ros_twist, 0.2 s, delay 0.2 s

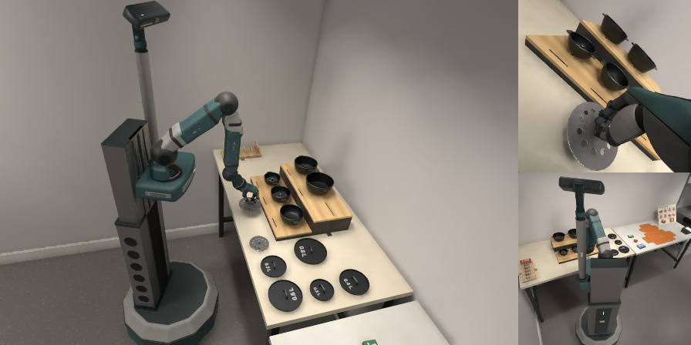R 427 166 64, 0 0 -100, 93 38 0, 3, tips 15 38 123, 24 54 125, 6 57 125. Base. Camera 538 -1120 1151, -5 82 -57, 99 11 7

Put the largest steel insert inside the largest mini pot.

twist: {linear: {x: 0.183, y: 0.068, z: 0.145}, angular: {x: 0.00, y: 0.00, z: 0.00}}
gripper: {position: 0.000}
thumb: {thumb_x: 0.000, thumb_y: 0.000, thumb_z: 0.000}
index: {index_x: 0.000, index_y: 0.000, index_z: 0.000}
middle: {middle_x: 0.000, middle_y: 0.000, middle_z: 0.000}
cmd_vel: {linear: {x: 0.000, y: 0.000}, angular: {z: 0.00}}
